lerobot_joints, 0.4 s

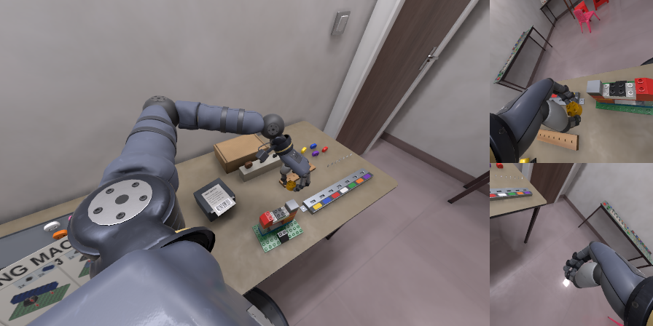R joints 93 97 -75 136 79 -74 41, 397 -361 265, 0 0 -100, 100 0 0, 0, tips 16 43 123, 24 52 125, 6 49 125, -10 42 60, -22 40 55. L joints 84 64 -93 113 104 -51 -33, 462 191 136, 0 0 -100, -28 96 0, 25, tips 15 -26 124, 24 -65 126, 7 -66 125, -10 -43 56, -22 -42 51. Torso joints 626. Base. Head 46 46. Camera 106 58 598, 49 50 -72, 72 -70 0
{"right_j1.pos": 92.7, "right_j2.pos": 97.1, "right_j3.pos": -75.3, "right_j4.pos": 135.7, "right_j5.pos": 78.7, "right_j6.pos": -73.6, "right_j7.pos": 40.8, "right_grip.pos": 0, "right_thumb_x.pos": 16.0, "right_thumb_y.pos": 42.8, "right_thumb_z.pos": 123.4, "right_index_x.pos": 24.2, "right_index_y.pos": 51.6, "right_index_z.pos": 125.1, "right_middle_x.pos": 5.8, "right_middle_y.pos": 49.4, "right_middle_z.pos": 124.6, "right_ring_x.pos": -9.8, "right_ring_y.pos": 41.5, "right_ring_z.pos": 60.4, "right_little_x.pos": -21.7, "right_little_y.pos": 40.2, "right_little_z.pos": 54.6, "left_j1.pos": 83.8, "left_j2.pos": 64.5, "left_j3.pos": -92.5, "left_j4.pos": 112.8, "left_j5.pos": 103.8, "left_j6.pos": -50.8, "left_j7.pos": -33.3, "left_grip.pos": 26, "left_thumb_x.pos": 15.0, "left_thumb_y.pos": -25.6, "left_thumb_z.pos": 124.4, "left_index_x.pos": 24.0, "left_index_y.pos": -65.1, "left_index_z.pos": 125.8, "left_middle_x.pos": 6.6, "left_middle_y.pos": -66.3, "left_middle_z.pos": 125.4, "left_ring_x.pos": -10.0, "left_ring_y.pos": -43.0, "left_ring_z.pos": 55.9, "left_little_x.pos": -21.8, "left_little_y.pos": -41.5, "left_little_z.pos": 50.9, "t1.pos": 625.5, "forward.pos": 0.0, "left.pos": 0.0, "turn_left.pos": 0.0, "pan.pos": 45.9, "tilt.pos": 45.8}

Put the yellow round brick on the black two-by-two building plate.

{"right_j1.pos": 92.7, "right_j2.pos": 97.1, "right_j3.pos": -75.3, "right_j4.pos": 135.7, "right_j5.pos": 78.7, "right_j6.pos": -73.6, "right_j7.pos": 40.8, "right_grip.pos": 0, "right_thumb_x.pos": 15.7, "right_thumb_y.pos": 44.6, "right_thumb_z.pos": 123.2, "right_index_x.pos": 23.7, "right_index_y.pos": 49.8, "right_index_z.pos": 124.5, "right_middle_x.pos": 5.8, "right_middle_y.pos": 48.5, "right_middle_z.pos": 124.1, "right_ring_x.pos": -9.9, "right_ring_y.pos": 41.9, "right_ring_z.pos": 59.7, "right_little_x.pos": -21.5, "right_little_y.pos": 40.2, "right_little_z.pos": 54.6, "left_j1.pos": 82.8, "left_j2.pos": 64.7, "left_j3.pos": -90.0, "left_j4.pos": 117.1, "left_j5.pos": 110.6, "left_j6.pos": -58.0, "left_j7.pos": -47.4, "left_grip.pos": 11, "left_thumb_x.pos": 16.7, "left_thumb_y.pos": -38.5, "left_thumb_z.pos": 121.4, "left_index_x.pos": 22.8, "left_index_y.pos": -57.5, "left_index_z.pos": 123.2, "left_middle_x.pos": 6.3, "left_middle_y.pos": -61.7, "left_middle_z.pos": 123.3, "left_ring_x.pos": -10.1, "left_ring_y.pos": -43.3, "left_ring_z.pos": 55.8, "left_little_x.pos": -21.4, "left_little_y.pos": -41.5, "left_little_z.pos": 50.9, "t1.pos": 625.6, "forward.pos": 0.0, "left.pos": 0.0, "turn_left.pos": 0.0, "pan.pos": 45.8, "tilt.pos": 45.8}
